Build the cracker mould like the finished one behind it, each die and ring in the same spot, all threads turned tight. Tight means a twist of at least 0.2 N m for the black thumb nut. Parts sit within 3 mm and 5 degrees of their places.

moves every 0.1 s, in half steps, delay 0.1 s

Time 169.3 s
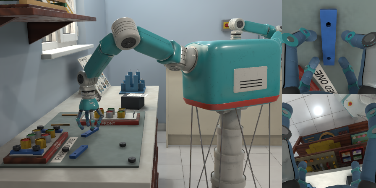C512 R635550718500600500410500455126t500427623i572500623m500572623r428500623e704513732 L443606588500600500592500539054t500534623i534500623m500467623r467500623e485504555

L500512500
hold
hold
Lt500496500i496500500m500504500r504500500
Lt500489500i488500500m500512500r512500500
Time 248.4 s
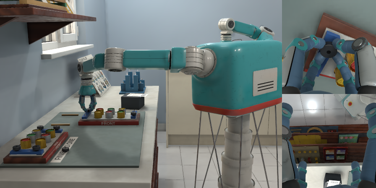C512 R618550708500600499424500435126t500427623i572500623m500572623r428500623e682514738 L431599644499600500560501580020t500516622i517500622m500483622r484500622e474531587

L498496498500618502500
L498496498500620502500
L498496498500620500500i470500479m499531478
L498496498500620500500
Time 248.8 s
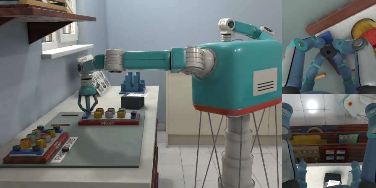C512 R618550708500600499424500435126t500427623i572500623m500572623r428500623e682514738 L431599644499600500600501504020t500516621i517500622m500483622r484500622e474532587

L500496498500618502500m499531477
L500496498500610502500m499531477
L500496498500570500500m499532477r531500477
L500496498500528500500t500479486i469500478m499532477
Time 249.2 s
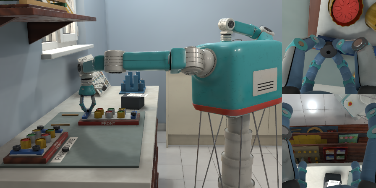C512 R618550708500600499424500435126t500427623i572500623m500572623r428500623e682514738 L431599644499600500572500430020t500516621i517500622m500483622r484500622e474533587

hold
hold
L500496498500496500500t500484490i475500485m499526484r525500484
L500496498500490500500t500494497i491500496m500510496r509500496
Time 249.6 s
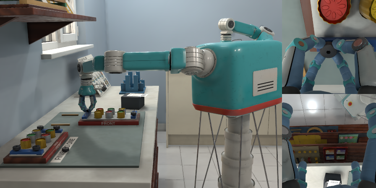C512 R618550708500600499424500435126t500427623i572500623m500572623r428500623e682514738 L431599644499600500568500426020t500516621i517500622m500483622r484500622e474533587

L500496498500472500500t500501500i501500500m500499500r499500500
L500496498500450500500t500502500i502500500m500498500r498500500
L500496498500422500500t500503500i502500500m500497500r497500500
L500496500500398500500t500503500i502500500m500497500r497500500
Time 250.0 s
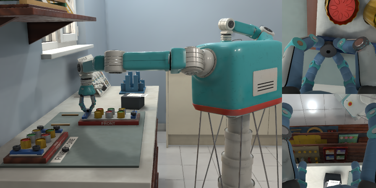C512 R618550708500600500424500435126t500427623i572500623m500572623r428500623e682514738 L430599644499600500585500448025t500519622i520500623m500481623r482500622e474533587

L502496500502386500500e498492504
L502496500502382500500i501500499
L502496498500382500500t500501500i502500500m500498500r497500500
L500498498500382498500t500502501m500497500r496500501
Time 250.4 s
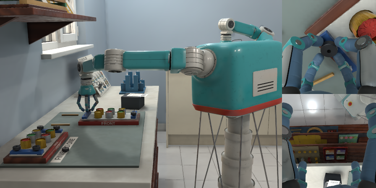C512 R618550708500600499424500435126t500427623i572500623m500572623r428500623e682514738 L430598644499600500596501529030t500521622i522500622m500478623r479500622e474532587

L500498500502382498500t500503501i503500501
L502496500502382500500
L502496498500382500500
L500496498500382500500r499500500
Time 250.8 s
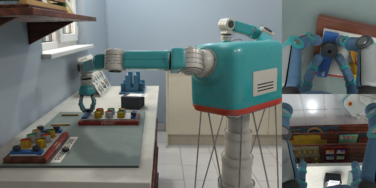C512 R618550708500600500424500435126t500427623i572500623m500572623r428500623e682514738 L430598644499600500540500592035t500524623i524500623m500476623r476500623e474531587

L500498500500382500500t500501500
L502498500500382500500
L502496498500384500500e499492504
L500496498502382500500
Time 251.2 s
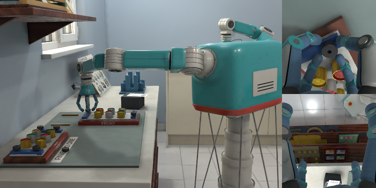C512 R618550708500600500424500435126t500427623i572500623m500572623r428500623e682514738 L430598644500600500456500590036t500525623i525500623m500475623r475500623e474530588

L500496500502382500500
L502498498500382500500
L502498500500382500500
L500496498500382500500
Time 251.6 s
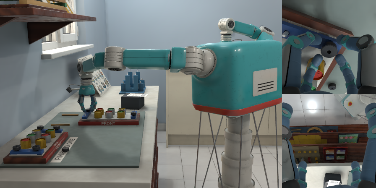C512 R618550708500600500424500435126t500427623i572500623m500572623r428500623e682514738 L430598644499600500403499523036t500525623i525500623m500475623r475500623e474529588

L500496498502384498500
L500498498502384498500
L502498498500382500500e499492506
L502496500500382500500
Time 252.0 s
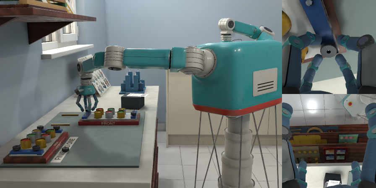C512 R618550708500600500424500435126t500427623i572500623m500572623r428500623e682514738 L430598644499600500426499432036t500525623i525500623m500475623r475500623e474528588

L502496500500382500500
L500498498500382498500
L500498498500382500500
L500496500500392500500
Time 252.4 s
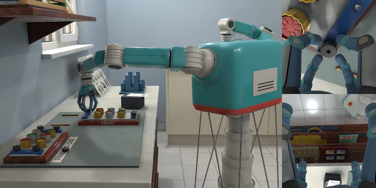C512 R618550708500600500424500435126t500427623i572500623m500572623r428500623e682514738 L430598644499600499504499400036t500525623i525500623m500475623r475500623e474527589

L502496500502432500500
L502498498502474500500
hold
hold
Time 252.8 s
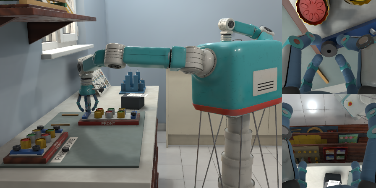C512 R618550708500600500424500435126t500427623i572500623m500572623r428500623e682514738 L430598644499600500534500406036t500525623i525500623m500475623r475500623e474527589

hold
hold
L500496498
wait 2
L502496498500502500500t500497500i496500500m500504500r504500500
L502496498500508500500t500496500r505500500
L500496498500516500500i495500500m500504500r505500500
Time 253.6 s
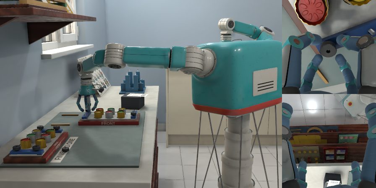C512 R618550708500600500424500435126t500427623i572500623m500572623r428500623e682514738 L431598644499600500533500406033t500524623i523500623m500477623r477500623e474527588

L500498500500528500500t500496500i495500500m500504500r505500500
L502498500500564500500t500496500i495500500m500504500r505500500
L502498498500600500500t500496500i499500500m500504500
L500498498500616502500t500496498i493500496m500507497r508500496
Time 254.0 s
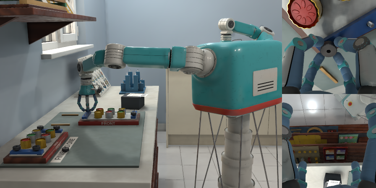C512 R618550708500600499424500435126t500427623i572500623m500572623r428500623e682514738 L431598644500600500498500400025t500519623i519500623m500481623r481500624e474528588

L500498498500620502500t500488493i479500488m500520488r521500487
L502498498498620502500t500481487i469500479m500530479r531500478e500498502
L500496498498620500500t500482489i471500481r529500480
L500494498500620500500t500480488i469500478m500531478r532500477
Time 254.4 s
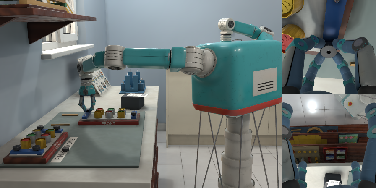C512 R618550708500600499424500435126t500427623i572500623m500572623r428500623e682514738 L430599644499600499422499438020t500516621i517500622m500483622r483500622e474528589

L502494498500620500500t500480487i468500477m500532477r533500476
L502494496500618502500t500485491i475500484m500525484r526500483
L502494496500620502500i475500485m500525485r526500484
L501494496500620500500t500483490i472500482m500528482r529500481
